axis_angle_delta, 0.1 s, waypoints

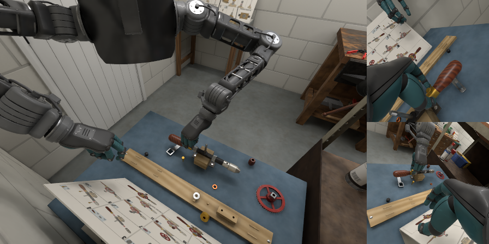R 486 -125 193, 0 0 -100, 18 98 0, 42, tips 15 18 124, 24 76 125, 6 76 125, -10 40 66. L 419 148 71, 7 -1 -100, -43 90 -4, 13, tips 15 -27 124, 15 -66 125, 7 -44 70, -10 -40 64. Base. Camera 785 28 614, -66 16 -73, 23 97 1

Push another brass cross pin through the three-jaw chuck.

right position: 0.1 0.0 0.0; gripper: 4.3; thumb: 0.0 0.0 0.0; index: 0.0 0.0 0.0; middle: 0.1 0.0 0.0; ring: 0.0 0.1 0.0
left position: 0.0 0.0 0.1; rotation: -0.99 0.15 -0.01 0.7; gripper: 1.1; thumb: 0.0 -0.1 0.0; index: 0.0 0.1 0.0; middle: 0.0 0.0 0.4; ring: 0.0 0.0 0.1
